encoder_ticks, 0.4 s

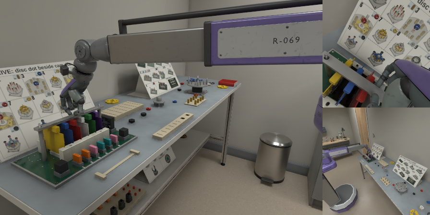R joints 6 85 246 1 -60 8, 839 -61 118, -20 12 -97, 95 -22 -23, 1, tips 18 32 104, 18 63 105, 7 32 70, -7 29 65, -17 31 57. Torso joints 704. Base. Camera 336 520 394, 30 -90 -32, -95 -32 2
2117,3012,246,2057,1361,2144,1,18,32,104,18,63,105,7,32,70,-7,29,65,-17,31,57,704,0,0,2048

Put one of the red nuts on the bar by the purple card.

2129,3056,234,2038,1325,2183,12,17,25,104,17,70,105,7,34,81,-8,30,71,-17,31,64,704,0,0,2048
